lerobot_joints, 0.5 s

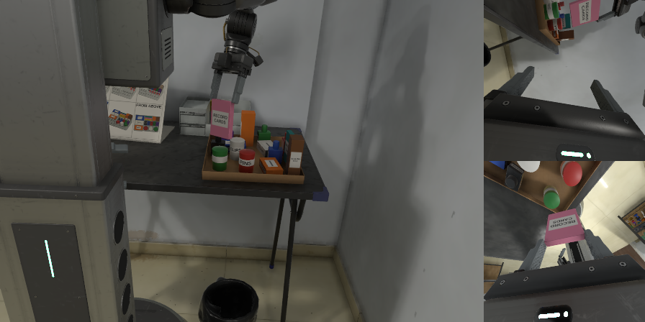R joints 112 54 -124 137 -62 18 34, 302 -290 953, -33 20 -92, -68 -73 9, 76. L joints 9 28 -122 118 46 0 -114, 81 -57 826, 30 -95 -9, -30 -18 94, 110. Torso joints 744. Base. Camera -674 -302 1193, 91 -5 -41, -2 -100 6
{"right_j1.pos": 111.7, "right_j2.pos": 53.8, "right_j3.pos": -123.8, "right_j4.pos": 136.8, "right_j5.pos": -62.1, "right_j6.pos": 18.5, "right_j7.pos": 33.7, "right_grip.pos": 69, "left_j1.pos": 8.7, "left_j2.pos": 28.5, "left_j3.pos": -121.8, "left_j4.pos": 118.2, "left_j5.pos": 45.7, "left_j6.pos": 0.3, "left_j7.pos": -114.1, "left_grip.pos": 100, "t1.pos": 744.3, "forward.pos": 0.0, "left.pos": 0.0, "turn_left.pos": 0.0}

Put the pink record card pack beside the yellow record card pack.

{"right_j1.pos": 112.9, "right_j2.pos": 52.4, "right_j3.pos": -121.2, "right_j4.pos": 124.5, "right_j5.pos": -58.5, "right_j6.pos": 11.4, "right_j7.pos": 67.6, "right_grip.pos": 66, "left_j1.pos": 8.6, "left_j2.pos": 28.4, "left_j3.pos": -121.8, "left_j4.pos": 118.0, "left_j5.pos": 45.7, "left_j6.pos": 0.3, "left_j7.pos": -114.1, "left_grip.pos": 100, "t1.pos": 745.0, "forward.pos": -0.1, "left.pos": 0.0, "turn_left.pos": 0.0}
